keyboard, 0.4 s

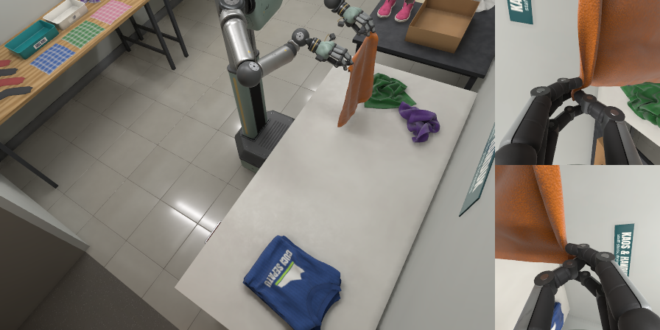R 295 998 1104, 82 33 -47, 25 -94 -23, 0, tips 0 3 141, 23 -8 143, 0 13 150, -23 -9 141. L 427 1005 1304, 67 36 -65, -27 93 24, 1, tips 0 4 143, 23 -2 144, 0 -15 149, -23 8 141. Base. Camera 2266, -12 84 53, 99 14 0

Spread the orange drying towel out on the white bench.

R> d6 r36 s26 k3 e5 l1 ring 0 -1 0 L> d3 r36 s25 q3 x1
